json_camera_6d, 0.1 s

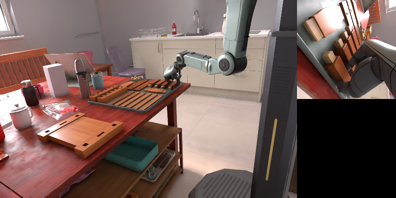R 179 -113 1429, 37 56 74, -85 -12 51, 16, tips 20 31 149, 20 82 150, 8 52 90, -14 49 80. Base. Camera 469, -9 -93 -36
{"arm": {"position": [0.179, -0.113, 1.429], "rotation": [-0.374, 0.820, -0.434, -0.853, -0.119, 0.509], "gripper": 0.016, "thumb": [0.020, 0.031, 0.149], "index": [0.020, 0.082, 0.150], "middle": [0.008, 0.052, 0.090], "ring": [-0.014, 0.049, 0.080]}, "base": [0.000, 0.000, 0.000]}

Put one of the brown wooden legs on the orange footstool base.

{"arm": {"position": [0.178, -0.111, 1.430], "rotation": [-0.371, 0.820, -0.436, -0.852, -0.114, 0.510], "gripper": 0.012, "thumb": [0.020, 0.034, 0.149], "index": [0.021, 0.080, 0.150], "middle": [0.008, 0.052, 0.090], "ring": [-0.014, 0.049, 0.080]}, "base": [0.000, 0.000, 0.000]}
